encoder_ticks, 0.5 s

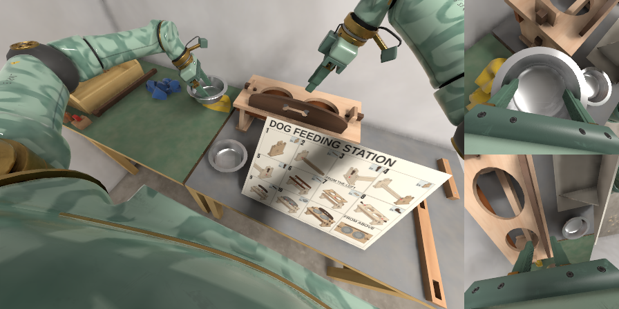R joints 95 2 -65 48 -137 119 95, 595 -1 308, 0 26 -96, -100 0 0, 34. L joints 87 59 -87 76 -92 75 -70, 577 353 192, 25 -43 -87, -86 -51 0, 89. Torso joints 351. Base. Camera 124 30 573, 48 23 -84, 43 -90 0
3125,2070,1306,2595,486,3399,3128,34,3038,2722,1064,2910,999,2904,1247,89,351,0,0,2048

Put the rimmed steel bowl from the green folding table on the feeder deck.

3125,2071,1306,2598,486,3400,3129,34,3148,2573,1052,2819,965,2985,1312,93,350,0,0,2048
